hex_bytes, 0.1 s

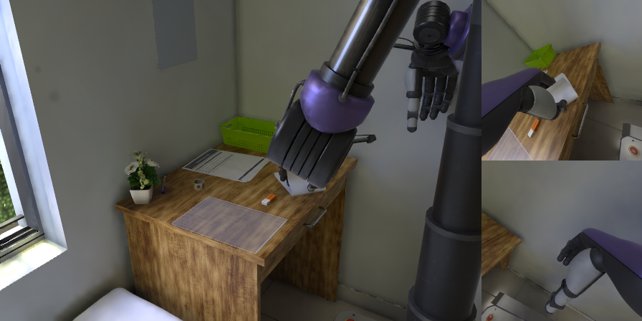R 546 429 1271, 0 100 0, 52 0 86, 118, tips 16 -21 214, 37 123 219, 7 123 219, -22 124 213, -48 128 191. L 220 673 1241, 1 100 7, 25 6 -97, 28, tips 34 -96 207, 37 -150 219, 7 -150 219, -22 -151 213, -48 -155 191. Camera 1445, -1 41 91, 100 2 0

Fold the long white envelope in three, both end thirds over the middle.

8008008008008008004BD8008008008008008008008008008008008008008008007FE8128318D880180DD40800800800800800800800800800800800800800800800
